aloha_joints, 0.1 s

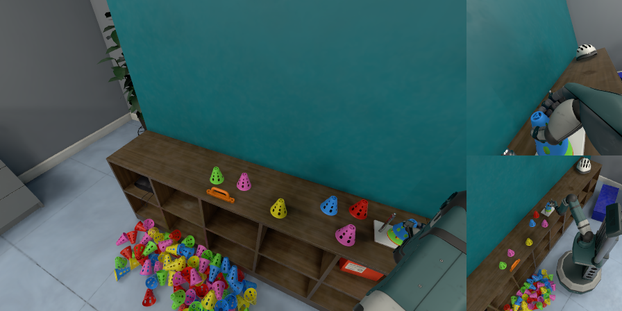R joints 51 54 110 -54 74, 495 -484 119, 89 -18 -43, -20 -98 0, 29, tips 15 24 124, 21 66 125, 4 70 125. Torso joints 515. Base. Camera 25 177 834, 76 4 -65, 5 -100 0
[0.895, 0.938, 1.928, -0.946, 1.295, 0.30, 0.015, 0.024, 0.124, 0.021, 0.066, 0.125, 0.004, 0.070, 0.125, 0.515, 0.000, 0.000, 0.000]

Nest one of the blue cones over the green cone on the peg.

[0.895, 0.979, 1.909, -0.967, 1.295, 0.15, 0.015, 0.030, 0.123, 0.021, 0.062, 0.124, 0.004, 0.068, 0.125, 0.515, 0.000, 0.000, 0.000]
